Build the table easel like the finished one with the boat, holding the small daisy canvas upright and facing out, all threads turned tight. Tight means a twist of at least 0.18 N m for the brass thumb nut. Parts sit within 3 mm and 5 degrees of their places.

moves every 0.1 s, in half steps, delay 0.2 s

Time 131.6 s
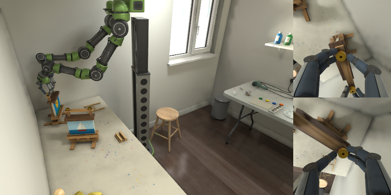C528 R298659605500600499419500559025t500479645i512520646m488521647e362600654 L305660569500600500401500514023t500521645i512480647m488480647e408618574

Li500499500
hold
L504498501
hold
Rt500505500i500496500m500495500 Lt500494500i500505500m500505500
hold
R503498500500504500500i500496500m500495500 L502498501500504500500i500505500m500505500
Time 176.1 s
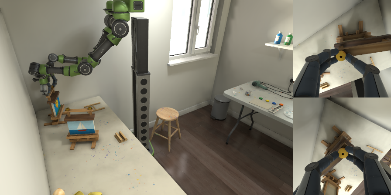C528 R297660605501600500557500582015t500484645i512516646m488516646e382617661 L306660569499600499514501599015t500516644i512483646m488483646e390602567

hold
hold
hold
hold
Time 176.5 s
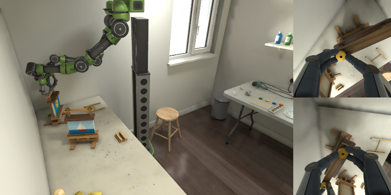C528 R297660605500600499571501570016t500483645i512516647m488516646e384618661 L306660569500600500533500594015t500516644i512483646m488483646e386598567

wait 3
R503498500500490500500t500503499i500497499m500497499 L503494502499490502500t500496499i500504499m500504499
R501496498500472500500t500499500i500499500m500499500 L502494504499472502500t500499500i500501500m500501500
R504496498502434501500t500498500i500501500m500502500 L502494504500432500500t500501500i500499500m500499500
R504494498502398501500t500497500i500503500m500503500 L500492503500396500500t500502500i500498500m500498500
R506494499500374500500m500504500 L500492503502372501500
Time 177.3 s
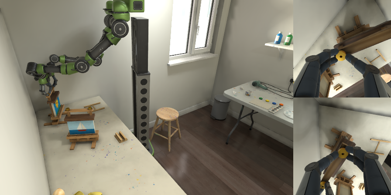C528 R297660605500600500567500574017t500482645i512517647m488517646e383618661 L306660569500600500527501596016t500517645i512483647m488483646e387600567

R506494499497366500500 L499494502502364501500
R506496502497366500500m500501500 L497498500502364501500m500500499
R506498502497368500500 L497500500502366501500
R504500505500370500500 L501502498500366503500
